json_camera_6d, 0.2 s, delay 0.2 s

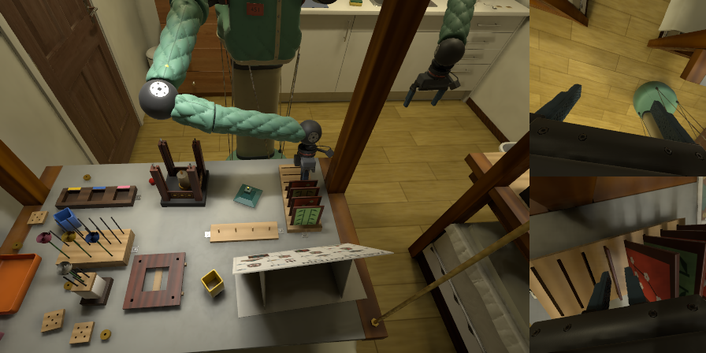R 155 16 1091, -1 83 56, 8 56 -83, 23. L 627 -296 1108, -3 63 78, -99 8 -11, 110. Base. Camera 937, 3 -63 -78
{"right": {"position": [0.155, 0.016, 1.091], "rotation": [0.997, -0.034, 0.073, 0.080, 0.559, -0.825], "gripper": 0.023}, "left": {"position": [0.627, -0.296, 1.108], "rotation": [0.126, 0.774, -0.621, -0.992, 0.076, -0.105], "gripper": 0.110}, "base": [0.000, 0.000, 0.000]}

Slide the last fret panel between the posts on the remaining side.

{"right": {"position": [0.153, 0.034, 1.113], "rotation": [0.997, -0.034, 0.073, 0.079, 0.560, -0.825], "gripper": 0.023}, "left": {"position": [0.626, -0.296, 1.108], "rotation": [0.125, 0.774, -0.621, -0.992, 0.077, -0.105], "gripper": 0.110}, "base": [0.000, 0.000, 0.000]}
